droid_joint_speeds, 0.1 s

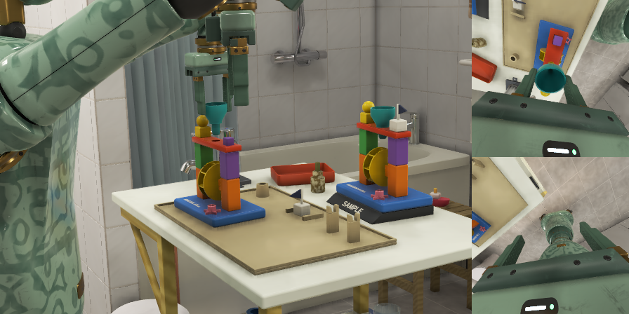R joints 132 10 -90 90 -97 117 -138, 411 14 340, 0 0 -100, 0 -100 0, 110. L joints 122 88 -92 102 149 -141 5, 389 516 243, 1 1 -100, -90 -44 -1, 53. Torso joints 279. Base. Camera 342 -1116 485, 5 98 -21, 100 -6 -4

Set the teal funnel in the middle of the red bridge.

[0.00, 0.00, 0.00, 0.00, 0.00, 0.00, 0.00, 0.00, -0.05, -0.01, -0.03, -0.05, 0.00, 0.04, -0.05, 0.54, 0.000, 0.000, 0.000, 0.00]
